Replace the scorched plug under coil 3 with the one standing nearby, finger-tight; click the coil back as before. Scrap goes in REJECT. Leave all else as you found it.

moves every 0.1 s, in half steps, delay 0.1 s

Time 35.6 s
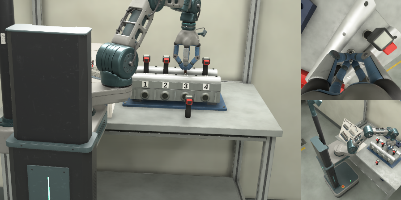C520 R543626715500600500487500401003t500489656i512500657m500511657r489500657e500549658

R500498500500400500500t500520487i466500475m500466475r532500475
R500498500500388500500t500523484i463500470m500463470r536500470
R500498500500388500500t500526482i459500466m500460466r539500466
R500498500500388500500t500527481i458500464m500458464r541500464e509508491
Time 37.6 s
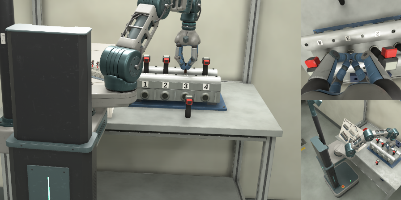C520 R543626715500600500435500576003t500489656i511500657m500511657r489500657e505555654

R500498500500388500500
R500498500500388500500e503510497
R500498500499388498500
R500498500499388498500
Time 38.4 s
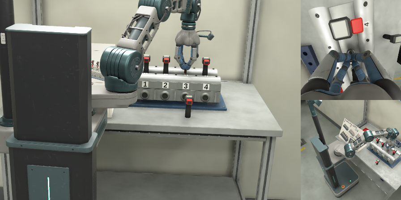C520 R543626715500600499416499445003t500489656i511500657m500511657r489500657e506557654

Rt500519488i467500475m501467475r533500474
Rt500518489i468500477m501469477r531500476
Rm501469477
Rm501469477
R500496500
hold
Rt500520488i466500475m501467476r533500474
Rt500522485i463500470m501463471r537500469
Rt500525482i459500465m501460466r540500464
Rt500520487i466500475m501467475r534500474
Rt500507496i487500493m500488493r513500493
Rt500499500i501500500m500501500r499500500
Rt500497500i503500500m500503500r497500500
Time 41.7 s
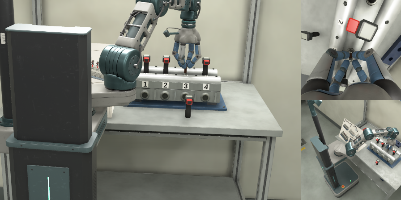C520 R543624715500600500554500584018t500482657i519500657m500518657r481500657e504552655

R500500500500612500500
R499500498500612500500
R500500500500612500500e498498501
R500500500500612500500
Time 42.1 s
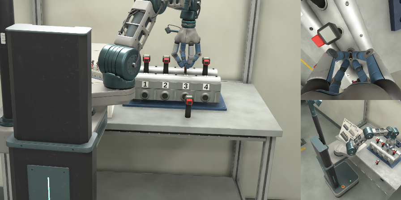C520 R543624715500600500599500516018t500482657i519500657m500518657r481500657e503551656

R500500500500612500500
R500500500500612500500
R500500500502612499500
R500502500502612499500
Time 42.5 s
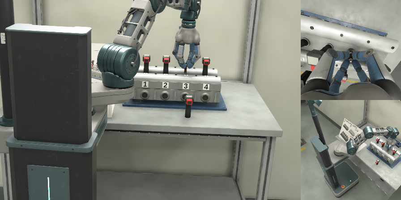C520 R543624715500600500578500437018t500482657i519500657m500518657r481500657e502550657

R500504500500610500500e497498503
R498506501500610500500
R502508499500604500500
R500504500500566500500
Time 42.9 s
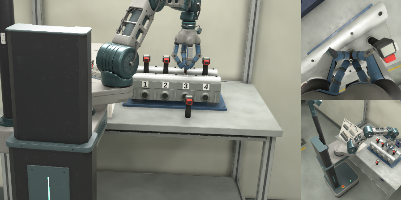C520 R543625715500600500507500400018t500482657i519500657m500518657r481500657e501549658

R498502501500524500500
hold
hold
hold
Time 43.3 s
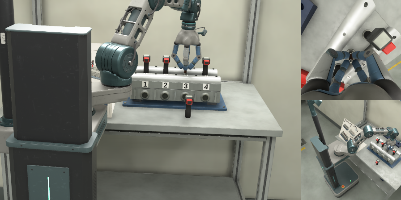C520 R543626715500600500487500401018t500482657i519500657m500518657r481500657e500548658

hold
R500500500
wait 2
Rt500504500i495500500m500495500r504500500
hold
Rt500504500i495500500r505500500
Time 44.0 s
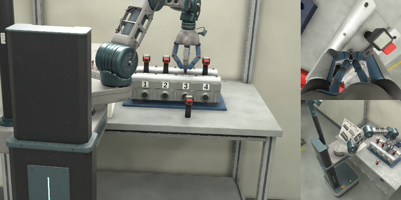C520 R543626715500600500488500401014t500483657i517500657m500516657r483500657e500548658

Rt500504500i495500500m500495500r505500500
Rt500504500i495500500m500495500r505500500
Rt500504500i499500500m500500499r502500500
Rt500505497i490500494m500490494r509500495
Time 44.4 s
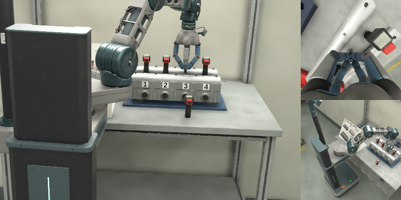C520 R543626715500600500488500401007t500487658i513500658m500513658r487500658e500548658

Rt500517489i473500481m500473481r527500482
R500502500t500526480i460500466m500459467r539500467
Rt500527479i458500463m500458463r541500463
R500498500500476500500m500458464r541500464
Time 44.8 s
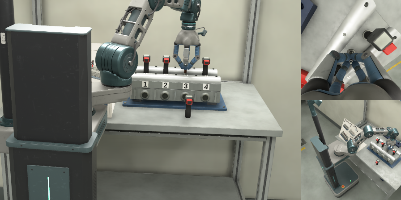C520 R543626715500600500488500401003t500490656i511500657m500511656r489500656e500548658

R500498500500432500500t500526481i459500464
R500498500500400500500
R500498500500388500500e508508491
R500498500500388500500
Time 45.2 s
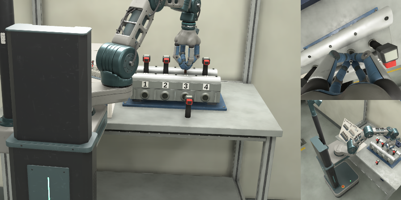C520 R543626715500600500540500408002t500490655i511500657m500511656r489500656e501549658

R500498500500388500500
R500498500500388500500
R500498500500388500500
R500498500500388500500e508508491
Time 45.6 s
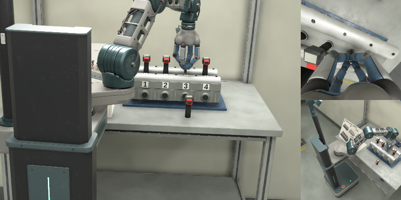C520 R543626715500600500595500468002t500490655i511500657m500511656r489500656e502550657

R500498500501388502500
R500500500501388502500
R501500502500388500500
R501500502500388500500
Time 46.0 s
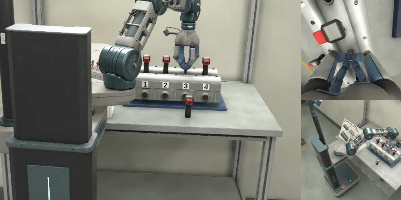C520 R543626715500600500587500549002t500490655i511500657m500511656r489500656e503551656

R501500502500388500500
R501500502500388500500e507512496
R501500502500388500500
R501500502500388500500
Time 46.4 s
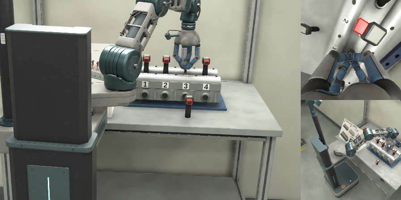C520 R543626715500600500522500598002t500490655i511500657m500511656r489500656e504553655

R501500502500388500500
R499500503500388500500
R499500503499388498500
R499500503499388498500e504514501
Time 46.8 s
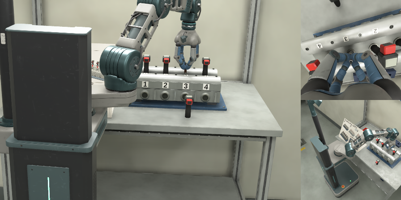C520 R543626715500600500443499582002t500490655i511500657m500511656r489500656e505554654

R499500503500386500500
R498500501500386500500
R498500501500388500500
R498500501500388500500
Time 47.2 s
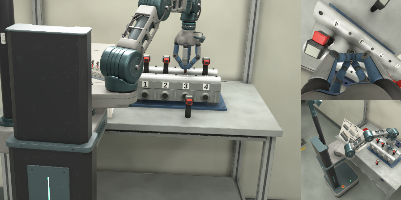C520 R543626715500600500401500512002t500490655i511500657m500511656r489500656e506556654

R498500501500388500500
R498500501499414498500
R498500501500458500500
R498500501500488500500
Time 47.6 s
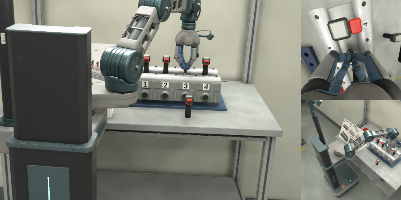C520 R543626715500600500416500446002t500490655i511500657m500511656r489500656e506557654

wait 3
Rt500514492i476500485m500477485r523500485
Rt500499500i501500500m500499500r501500500
Rt500498500i502500500m500502500r498500500
Rt500496500i504500500m500504500r496500500
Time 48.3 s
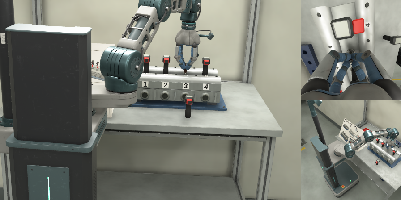C520 R543626715500600500417500444006t500488656i513500657m500513657r488500657e506557654

R500502500r497500499
hold
hold
Ri502500500m500502500r498500500
R500498500500526500500t500498501r498500501
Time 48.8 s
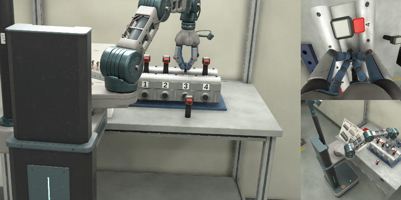C520 R543626715500600500417500444012t500485656i516500657m500516657r485500656e506557654

R500494500500570500500i502500500m500502500r497500501
R500492500500600500500t500497501i502500500m500502501e497494499
R500492500500610500500e499498498
R500494500500612500500e498496501
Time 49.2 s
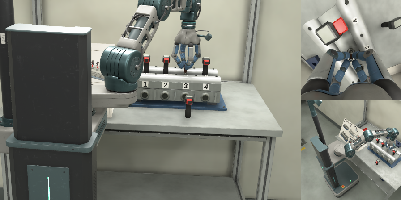C520 R543625715500600500401500485016t500483657i518500657m500518657r482500657e506556654

R500498500500612500500
R500500500500612500500
R500500500500612500500
R500498500500612500500e499498503
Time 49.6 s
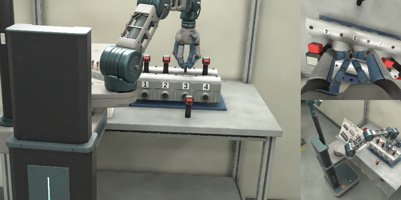C520 R543624715500600500422500563018t500481657i519500657m500519658r482500657e505554654

R500500500500612500500
R501500497500612500500
R500500500500612500500
R499500503500612500500
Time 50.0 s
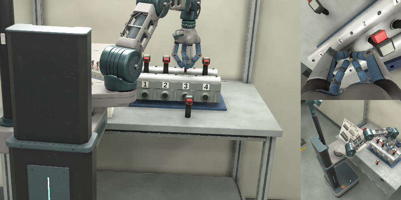C520 R543624715500600500495500600018t500481657i519500657m500519658r482500657e504553654

R500500500500612500500
R500500500501612502500e500496500
R498500501501612502500
R499500498500612500500
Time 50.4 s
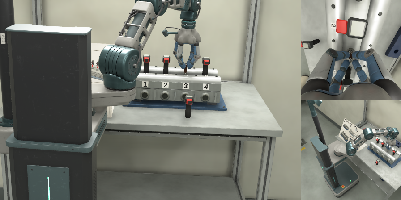C520 R543624716500600500571500571018t500481657i519500657m500519658r482500657e503552656

R500500500500612500500
R500498500500612500500e498498501
R500498500500612500500
R502500499500612500500
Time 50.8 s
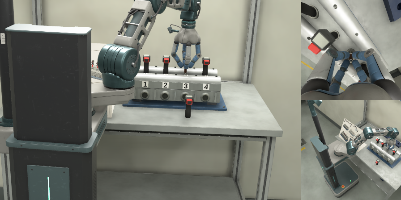C520 R543624715500600500600500495018t500481657i519500657m500519658r481500657e503551656

R501500502500610500500
R498502501500610500500
R499504498499612498500e496496501
R500506500499612498500
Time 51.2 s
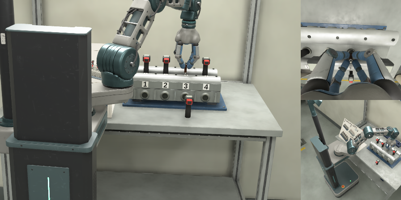C520 R543624715500600500564500423018t500481657i519500657m500519658r481500657e501549658

R500508500500612500500
R498506501500588500500
R500502500500542500500
R502500499500510500500
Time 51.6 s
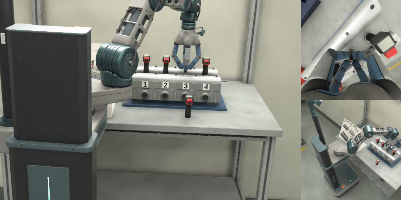C520 R543626716500600500492500400018t500481657i519500657m500519658r481500657e500549659

R500500500
hold
Rt500504500i496500500m500494500r505500500
hold
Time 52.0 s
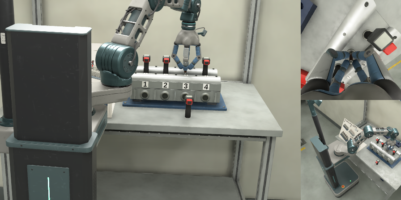C520 R543626715500600500488500401018t500481657i519500657m500519658r481500657e500549659

Rt500504500i496500500
Rt500505500i496500500m500494499r505500500
Ri496500500m500499499r505500500
Rt500505500i495500500r505500500
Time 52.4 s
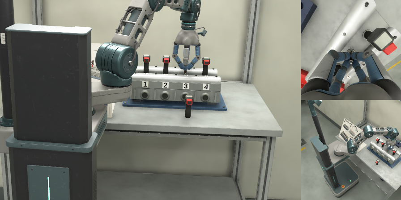C520 R543626715500600500488500401008t500486657i514500657m500514658r487500657e500549659

Rt500506496i491500495m500489494r509500494
Rt500517489i474500483m500471482r526500482
Rt500526480i461500467m500458467r539500466
Rt500528479i459500464m500457463r541500464
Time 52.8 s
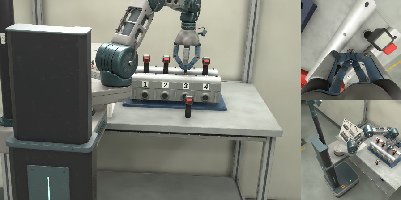C520 R543626715500600500488500401004t500489657i512500657m500512657r489500657e500549659

R500498500500476500500
R500498500502432499500
R500498500502400499500
R500498500500388500500
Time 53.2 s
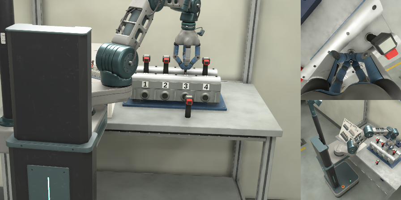C520 R543626715500600500511500401002t500490656i511500657m500511657r490500657e501549658

R500498500500388500500
R500498500500388500500e509508491
R500498500500388500500
R500498500501388502500
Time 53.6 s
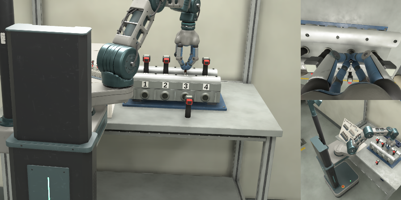C520 R543626715500600500581499441002t500490656i511500657m500511657r490500657e502550657

R500498500501388502500
R501498502500388500500
R499498503500388500500
R499498503500388500500e506510494
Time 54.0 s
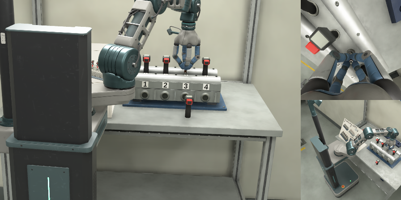C520 R543626715500600500598500520002t500490656i511500657m500511657r490500657e503551656

R499498503500388500500
R498498501500386500500
R499498503500386500500
R499498503500388500500
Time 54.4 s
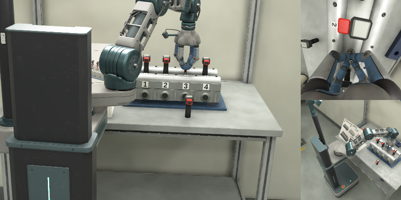C520 R543626715500600500551500586002t500490656i511500657m500511657r490500657e504552655

R498498501500388500500e508512497
R498498501500388500500
R498498501500388500500
R498498501498388501500
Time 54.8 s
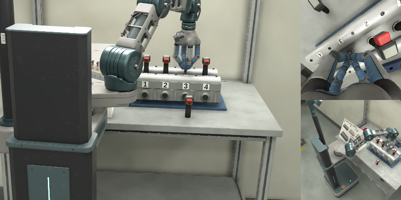C520 R543626715500600501470499595002t500490656i511500657m500511657r490500657e505554654

R498498501498388501500
R498498501500388500500
R498498501502388499500
R498498501499388498500e499512496
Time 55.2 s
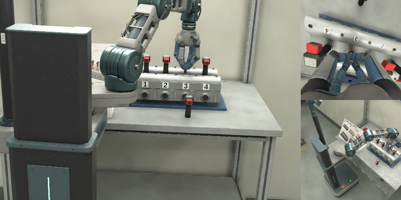C520 R543626715499600500409499542002t500490656i511500657m500511657r490500657e506555654

R498498501499388498500t500526481i460501464m500458464r540501464
R498498501500388500500
R498498501500412500500
R498498501500456500500
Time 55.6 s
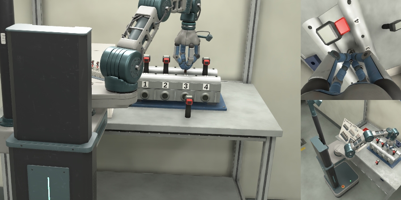C520 R543626715500600500408500461002t500490656i511500657m500511657r490500656e506557654

hold
hold
Rt500520486i467501474m500466475r533501474
Rt500507496i488500493m500488493r512500493
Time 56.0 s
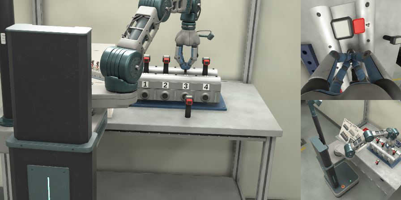C520 R543626715500600500417500444003t500489656i512500657m500511657r489500657e506557654

Rt500499500i501500500m500501500r499500500
Rt500497500i503500500m500503500r497500500
Rt500496500i504500500m500504500r496500500
hold
hold
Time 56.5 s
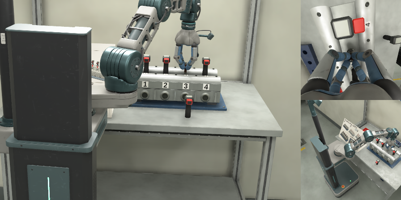C520 R543626716500600500417500444011t500485656i516500657m500515657r486500657e506557654

Rt500499500i501500500m500502500r497500500
R501500497500508500500t500498501i502500500m500502500
R499496498500546500500t500498501m500502500r497500500
R500492500500588500500e499498498
